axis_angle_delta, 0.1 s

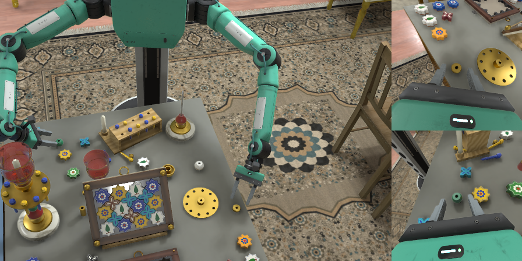R 600 -382 854, -38 66 -64, 87 50 0, 55. L 859 392 843, 70 -32 -64, -42 -91 0, 54. Base. Camera 1793 105 2298, -66 6 -75, 1 100 7

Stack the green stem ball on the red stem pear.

right position: -0.3 0.5 -0.5
left position: 0.0 0.0 0.0
base: 0.0 0.0 0.0
